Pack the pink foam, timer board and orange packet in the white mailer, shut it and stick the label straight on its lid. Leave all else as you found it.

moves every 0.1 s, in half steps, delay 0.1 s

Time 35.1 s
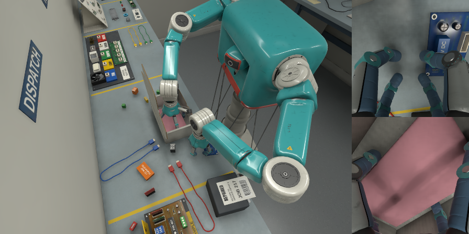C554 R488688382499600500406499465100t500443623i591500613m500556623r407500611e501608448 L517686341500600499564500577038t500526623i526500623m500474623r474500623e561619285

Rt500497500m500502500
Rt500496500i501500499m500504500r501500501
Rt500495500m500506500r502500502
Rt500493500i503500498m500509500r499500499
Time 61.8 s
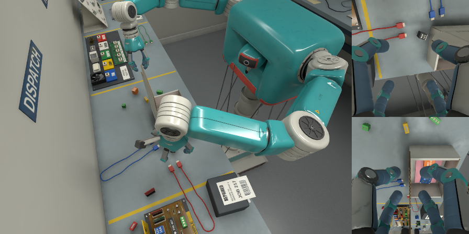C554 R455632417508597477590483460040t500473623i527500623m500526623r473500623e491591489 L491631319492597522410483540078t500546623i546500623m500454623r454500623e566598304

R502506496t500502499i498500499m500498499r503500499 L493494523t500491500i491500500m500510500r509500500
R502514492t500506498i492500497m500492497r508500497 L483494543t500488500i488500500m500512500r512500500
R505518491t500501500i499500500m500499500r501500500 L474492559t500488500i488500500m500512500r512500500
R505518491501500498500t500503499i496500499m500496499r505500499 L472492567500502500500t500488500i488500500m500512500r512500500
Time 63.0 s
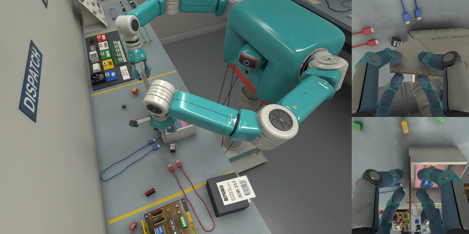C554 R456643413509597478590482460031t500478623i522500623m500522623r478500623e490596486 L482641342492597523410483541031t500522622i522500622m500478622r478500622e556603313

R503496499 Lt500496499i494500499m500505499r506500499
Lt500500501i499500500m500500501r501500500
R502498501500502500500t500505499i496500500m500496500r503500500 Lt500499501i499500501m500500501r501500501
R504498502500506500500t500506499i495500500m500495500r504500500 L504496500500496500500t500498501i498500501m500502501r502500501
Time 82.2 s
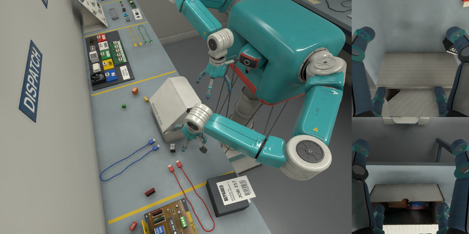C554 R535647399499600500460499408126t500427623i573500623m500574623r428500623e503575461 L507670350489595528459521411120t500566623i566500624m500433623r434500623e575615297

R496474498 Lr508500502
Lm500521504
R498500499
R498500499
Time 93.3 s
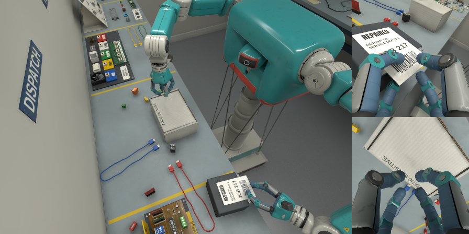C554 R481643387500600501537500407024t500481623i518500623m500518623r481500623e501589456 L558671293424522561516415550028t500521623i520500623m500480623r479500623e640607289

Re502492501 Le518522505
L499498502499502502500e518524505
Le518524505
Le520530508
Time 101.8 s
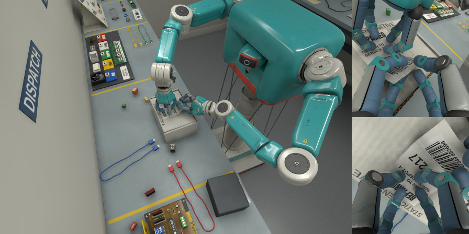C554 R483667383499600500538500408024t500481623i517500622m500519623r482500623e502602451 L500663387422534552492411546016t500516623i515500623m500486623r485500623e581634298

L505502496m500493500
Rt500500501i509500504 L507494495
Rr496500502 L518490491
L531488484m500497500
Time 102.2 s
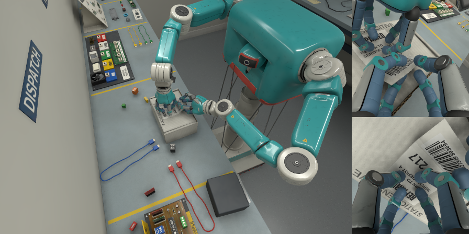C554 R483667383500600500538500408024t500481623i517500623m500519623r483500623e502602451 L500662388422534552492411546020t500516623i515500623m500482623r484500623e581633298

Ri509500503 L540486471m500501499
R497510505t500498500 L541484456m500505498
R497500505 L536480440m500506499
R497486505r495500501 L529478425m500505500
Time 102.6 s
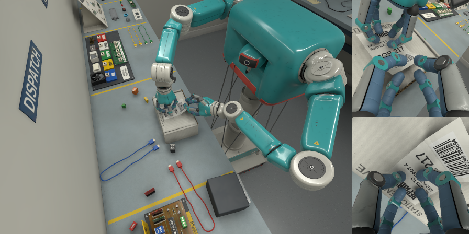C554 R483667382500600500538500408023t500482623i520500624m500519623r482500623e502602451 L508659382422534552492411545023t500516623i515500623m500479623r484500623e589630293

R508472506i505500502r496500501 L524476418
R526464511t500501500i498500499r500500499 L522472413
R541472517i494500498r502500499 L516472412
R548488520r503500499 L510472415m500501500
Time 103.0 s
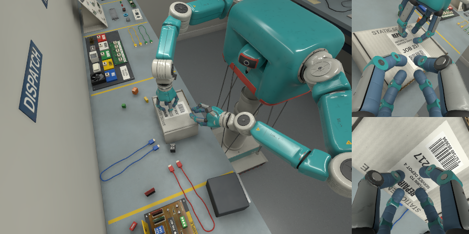C554 R485663384500600500538500408025t500481623i525500626m500519623r478500624e501599453 L513654364422534552492411545019t500516623i515500623m500483623r484500623e605617287

R546504519e490488520 L506474427
R539516516i498500499e494494512 L504478435
R524522510 L503484459
R509524505 L501492485
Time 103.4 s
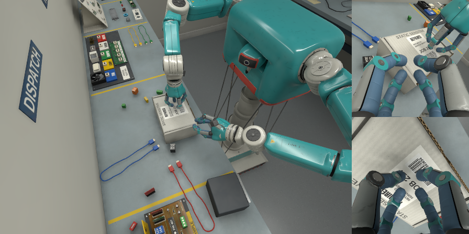C554 R494663388500600500538500408024t500482623i520500624m500519623r481500623e498596458 L514649347422534552492411545018t500516623i515500623m500484623r484500623e616606286

R501520503
R500514500
R503506499
hold
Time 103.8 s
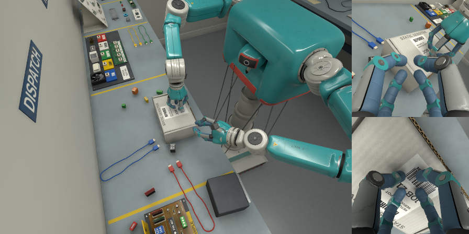C554 R495668388500600500538500407024t500482623i519500623m500519623r482500623e498598458 L514649345422534552492411545018t500516623i515500623m500484623r484500623e617605286

R503488499t500499500
R503462499r499500501
R507434504
R516420508
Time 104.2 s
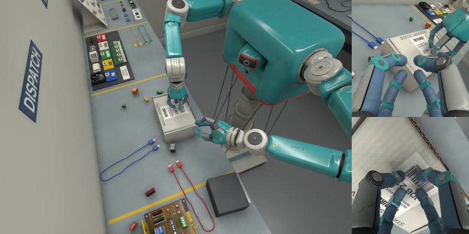C554 R495664388500600500538500407025t500481623i519500623m500519623r481500623e498596458 L514649345422534552492411545018t500516623i515500623m500484623r484500623e617605286

R519422507e505450512
R515430506
R512452504
R505480503
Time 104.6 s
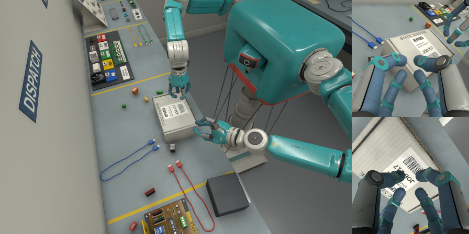C554 R498649389500600500538500407025t500481623i519500623m500519623r481500624e499587461 L514649345422534552492411545018t500516623i515500623m500484623r484500623e617605286

hold
hold
hold
hold
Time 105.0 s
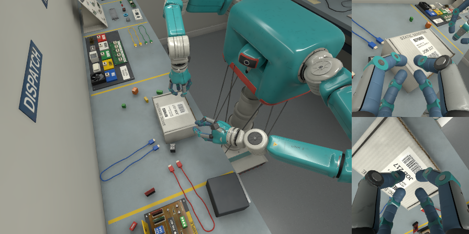C554 R499646390500600500538500407025t500481623i519500623m500519623r481500624e499586461 L514649345422534552492411545018t500516623i515500623m500484623r484500623e617605286

hold
hold
hold
R502496501
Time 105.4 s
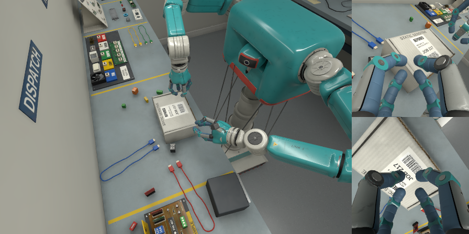C554 R499646390500600500538500407025t500481623i519500623m500519623r481500624e499586461 L514649345422534552492411545018t500516623i515500623m500484623r484500623e617605286

hold
hold
hold
hold
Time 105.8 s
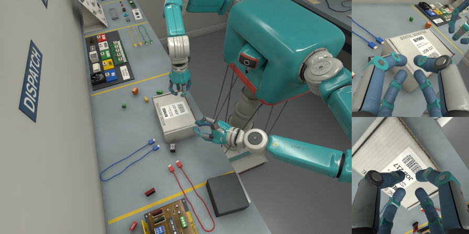C554 R499646390500600500538500407025t500481623i519500623m500519623r481500624e499586461 L514649345422534552492411545018t500516623i515500623m500484623r484500623e617605286

done
